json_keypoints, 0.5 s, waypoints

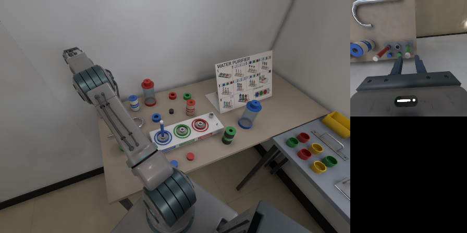R 734 -167 1018, -1 0 -100, 50 86 -1, 33. Base. Head -52 49. Camera -29 88 1610, 40 -52 -75, -79 -61 0
{"arm": {"points": [735.0, -167.2, 1137.5, 720.6, -190.0, 1017.7, 747.0, -144.5, 1017.4]}, "base": [0.0, 0.0, 0.000], "head": [-0.910, 0.855]}

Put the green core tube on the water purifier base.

{"arm": {"points": [733.2, -169.6, 1090.6, 719.1, -192.4, 970.8, 745.5, -146.9, 970.5]}, "head": [-0.908, 0.855]}
